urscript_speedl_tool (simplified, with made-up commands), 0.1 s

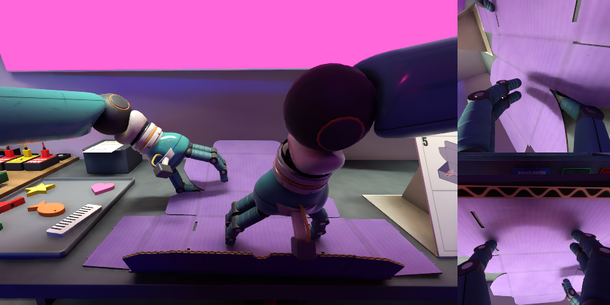R 71 226 305, -5 88 48, -100 -4 -4, 121, tips 0 -70 146, 12 68 146, -12 68 147. L -35 204 445, 73 65 21, -67 73 10, 42, tips 0 32 145, 12 -28 146, -12 -28 147. Base. Head 0 17. Camera 247, 0 30 96, 100 0 0

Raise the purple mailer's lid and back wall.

right: speedl(in_tool([0.000, 0.000, 0.000, 0.00, 0.00, 0.00]), a=5)
right: rq_move(12)
right: set_thumb([0.000, 0.000, 0.000])
right: set_index([0.000, 0.000, 0.000])
right: set_middle([0.000, 0.000, 0.000])
left: speedl(in_tool([0.000, 0.000, 0.000, 0.00, 0.00, 0.00]), a=5)
left: rq_move(175)
left: set_thumb([0.000, 0.000, 0.000])
left: set_index([0.000, 0.000, 0.000])
left: set_middle([0.000, 0.000, 0.000])
set_base([0.000, 0.000, 0.00])
set_head([0.00, 0.00])
